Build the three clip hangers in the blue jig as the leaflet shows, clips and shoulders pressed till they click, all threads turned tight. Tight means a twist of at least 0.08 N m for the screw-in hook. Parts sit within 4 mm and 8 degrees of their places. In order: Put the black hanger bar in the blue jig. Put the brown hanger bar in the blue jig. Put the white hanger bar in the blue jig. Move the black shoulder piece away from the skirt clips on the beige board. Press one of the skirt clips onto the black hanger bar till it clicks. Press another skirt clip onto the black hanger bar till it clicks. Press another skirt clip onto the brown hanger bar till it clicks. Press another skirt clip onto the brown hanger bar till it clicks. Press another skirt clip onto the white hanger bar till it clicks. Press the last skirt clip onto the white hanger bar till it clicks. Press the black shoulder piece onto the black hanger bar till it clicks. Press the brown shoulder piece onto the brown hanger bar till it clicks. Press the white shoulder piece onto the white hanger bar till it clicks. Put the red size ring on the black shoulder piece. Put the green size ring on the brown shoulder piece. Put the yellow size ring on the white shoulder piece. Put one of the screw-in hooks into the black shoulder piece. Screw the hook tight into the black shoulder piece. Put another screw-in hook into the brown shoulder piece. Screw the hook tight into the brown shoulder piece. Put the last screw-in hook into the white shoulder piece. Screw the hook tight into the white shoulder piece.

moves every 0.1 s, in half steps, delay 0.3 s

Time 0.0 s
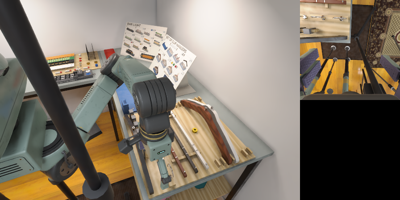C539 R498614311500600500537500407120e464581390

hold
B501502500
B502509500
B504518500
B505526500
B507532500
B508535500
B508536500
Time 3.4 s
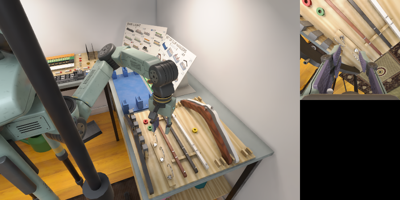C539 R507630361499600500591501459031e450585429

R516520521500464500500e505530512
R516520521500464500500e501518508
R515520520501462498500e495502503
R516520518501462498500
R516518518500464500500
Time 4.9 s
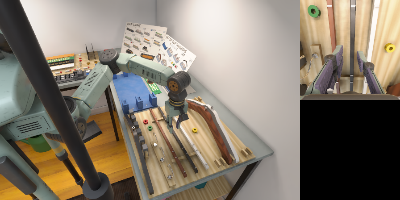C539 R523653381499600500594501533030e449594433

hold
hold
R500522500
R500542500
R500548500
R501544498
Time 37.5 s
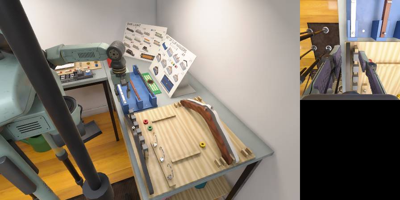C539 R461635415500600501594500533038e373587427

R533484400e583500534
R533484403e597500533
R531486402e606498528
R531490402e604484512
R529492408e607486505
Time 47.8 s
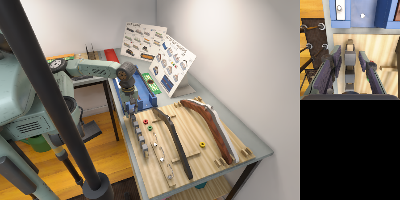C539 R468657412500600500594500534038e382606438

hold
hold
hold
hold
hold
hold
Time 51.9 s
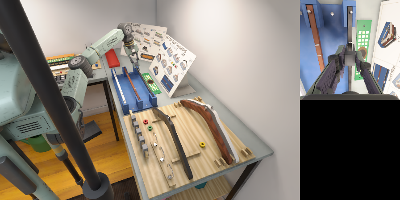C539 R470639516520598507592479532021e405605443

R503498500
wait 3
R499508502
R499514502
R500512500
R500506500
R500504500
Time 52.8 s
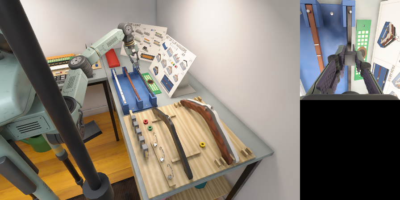C539 R470640516520598507592479532021e405606443

R504502501
R506502502
R506502502498500499500
R504504501
R504508501500500500500
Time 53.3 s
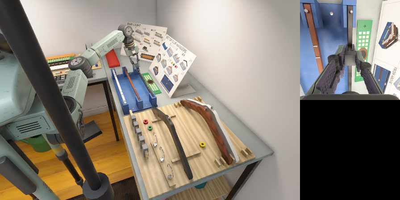C539 R470642516519598507592480532021e406606443

R506508502498500509500
R510508503495500519500
R513508503493500525500
R513506503491500524500
R507504504496500515500
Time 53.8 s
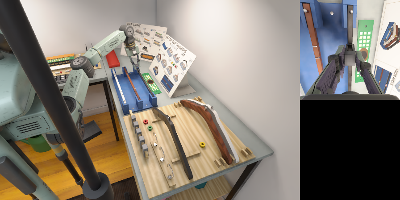C539 R471643517514599504593485533021e413605444

hold
hold
R500498500
hold
R500502500
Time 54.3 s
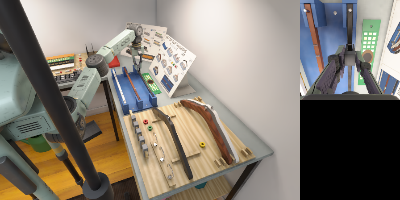C539 R473644517500600500594500533021e427603442

R500518500
R500534500498502499500
R502536501
R502530501
R501522498
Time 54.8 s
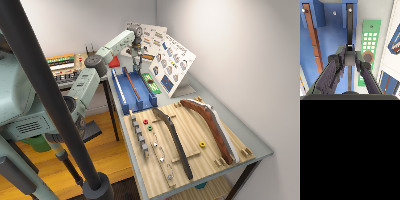C539 R473648517501600500595499532021e425605443

R501518498
R500516500
R502520501
R502528501
R502536501
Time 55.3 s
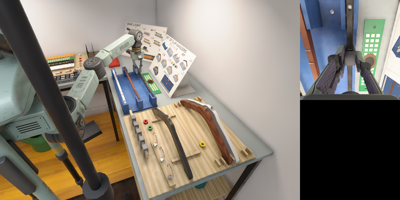C539 R473652517501600500595499532021e423608444

R502536501
R502534501
R502524501
R502510501
R503500500
R503494500
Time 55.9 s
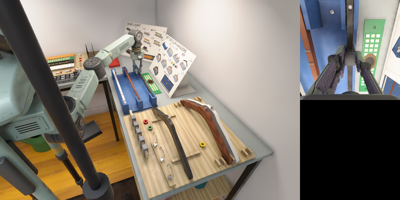C539 R473652517501600500595499532021e424608444

R503492500
hold
hold
hold
R502502501
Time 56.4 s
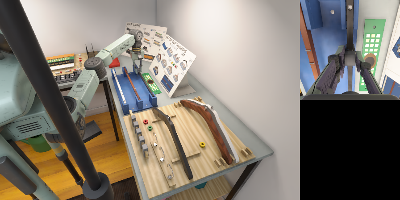C539 R473651517500600499595500532021e424607443

R502506501
R502506501500500500500
R503504500500500500517
hold
hold
hold
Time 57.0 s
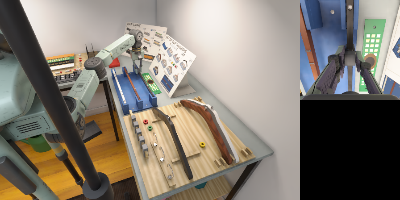C539 R473652517500600500595500532022e424608444

hold
hold
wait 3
R498474499
R499448492
R502440463
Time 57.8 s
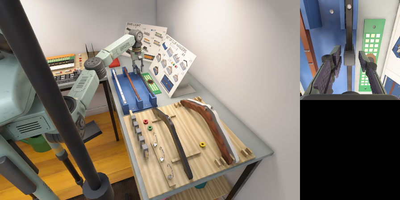C539 R473652517501600499595500532038e424608444

R500448430
R497464412
R499476401e409476488
R500490396e422474485
R499496393
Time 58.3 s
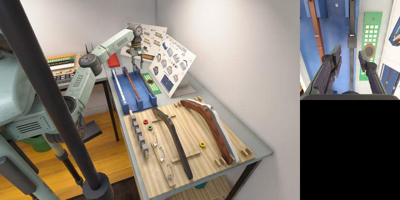C539 R473640507501600500595499532038e411602443

R498500395
R498500395497498500500
R500504396
R501506395
R501506395
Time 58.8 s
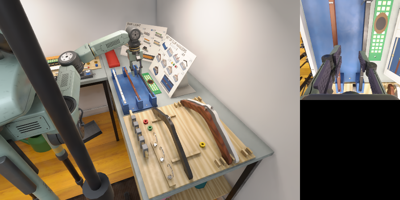C539 R473638479501600501595499532038e393597439

R500506396
R499508393
R500510396
R501510395
R499510393e496484492
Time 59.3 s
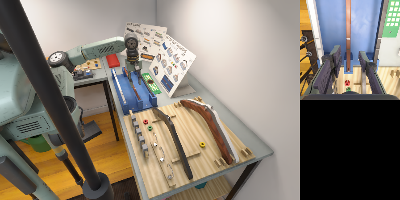C539 R473639451500600501594499533038e385596436

R500510396e503490497
R498512395499498502500e513502506
R501514398
R500516402
R499518422
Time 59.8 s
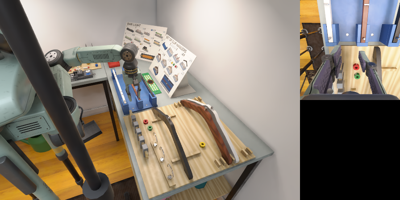C539 R472642422500600501594500533038e384594435

R502520444
R501514470
hold
hold
hold
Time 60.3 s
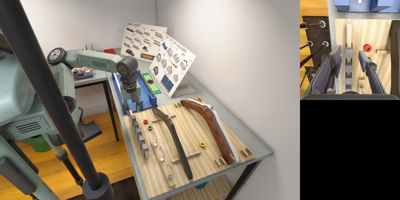C539 R472646401500600501594500534038e390591436

R500520500
R500538500
R500542500
R500538500
R500526500
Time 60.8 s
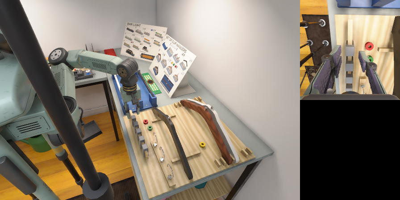C539 R472649401500600500594500534038e390593437

R500512500
hold
hold
R500500500500500500462
hold
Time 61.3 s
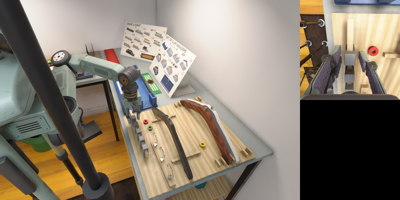C539 R472657401500600500594500534038e390596437

hold
hold
hold
hold
hold
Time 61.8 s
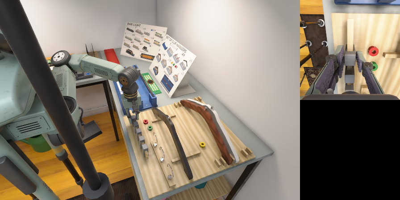C539 R472657401500600500594500534022e390596437

hold
hold
hold
R500476500
R500452500
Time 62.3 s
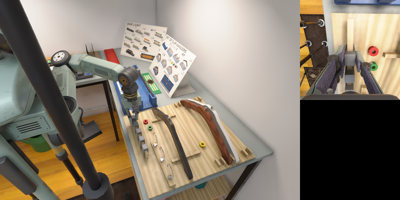C539 R472657401500600500594500534021e390596437

R500440500
R502438507500500500500
R510440532
R520448558
R528462580498500506500e517490501
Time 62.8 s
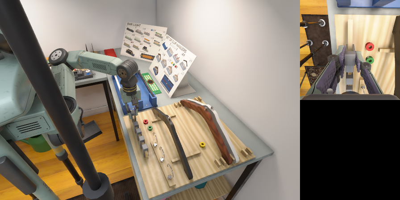C539 R472644402500600500594500534021e389591436

R532480591497500510500e532492505
R534488598498502512500
R533496599500502510500
R531500598500500510500
R532502596500500510500
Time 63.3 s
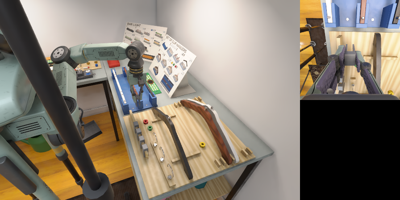C539 R480635423494600497594507533021e395590437

R534504598500500510500
R534506598498500509500
R532508596498502509500
R530510592501502508500
R524516574
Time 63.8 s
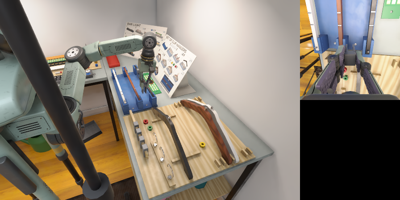C539 R489635450484599493593517533021e411592440

R519520549
R510514526
hold
R500502500
hold
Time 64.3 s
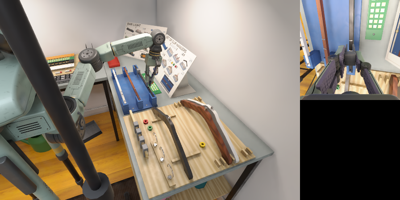C539 R494639467481598493592521532021e423595441

R500502500
R500508500e503492500
R501512498499502502500e500490497
R501510498e498490496
R500508500e498490496
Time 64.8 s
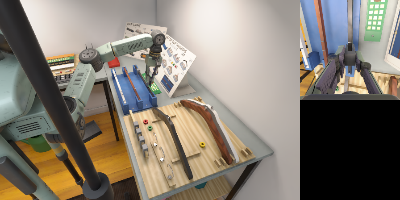C539 R494640467481598494592521532021e422595440

R497504500
R494502498
R494500498
R494500498
R497504500
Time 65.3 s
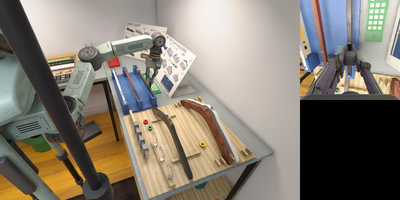C539 R494642466480598493593521531021e422593440

R497508500501500498500
R496508499503500490500
R491506498506500479500
R490506497507500475500
R493506496507500475500
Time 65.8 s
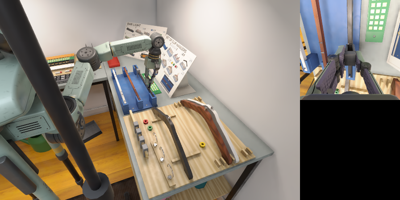C539 R493643466484599495593517531021e418593440

R497504497504500485500
hold
hold
hold
R500516500
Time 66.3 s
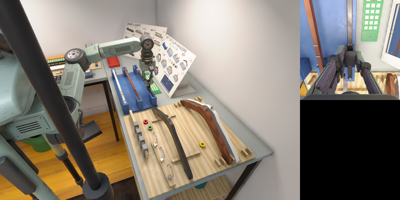C539 R491644465500600500595500532021e405595440

R500534500
R500536500
R500528500
R500524500
R500518500
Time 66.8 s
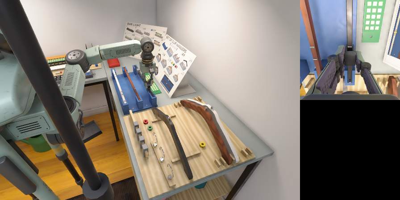C539 R491649465499600500595501532021e405597441

R500514500
R499520502
R499528502
R500534500
R502534501
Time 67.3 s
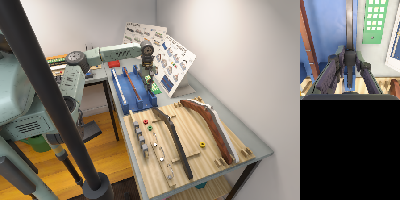C539 R491652465500600500595500532021e405599441

hold
R500522503
R500510503
R502500501500500500500
R502492501
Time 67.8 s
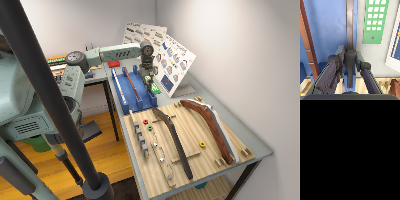C539 R491652465500600500595500532021e405599442

R502490501
hold
hold
hold
R502504501
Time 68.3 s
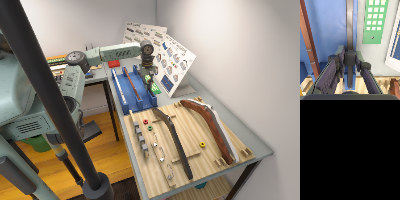C539 R491651465500600500595500532021e404598441

R502508501
hold
R500502500500500500517
hold
hold
hold
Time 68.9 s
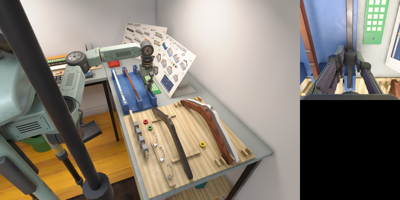C539 R491652466500600500595500532023e404599441

hold
hold
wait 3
R501476498
R499452494
R494442469
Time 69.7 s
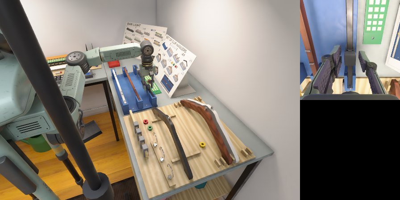C539 R491652466500600500595500532038e404599441

R489444441
R485456420
R481478409
R482494402
R482500402e475482487
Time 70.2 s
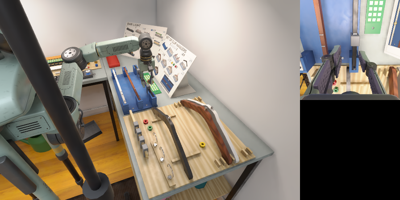C539 R489639454500600500595500532038e401591438

R480506401e477482487
R480510401e486506499
R480512401e492524509
R480512401e498516506
R482512402
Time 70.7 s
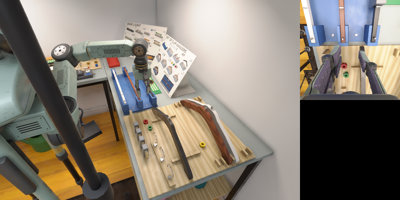C539 R484638428500600501595500532038e394588436

R482516402
R482518402e518504507
R483520411e529520516
R487522430e525516513
R491524451e519506505
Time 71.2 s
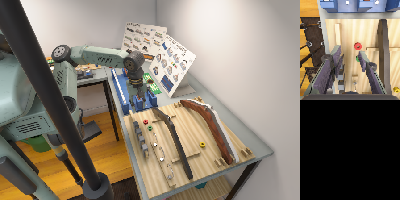C539 R478642401500600501595500532038e396589436

R495514475e509502502
R499504492
hold
hold
R500520500
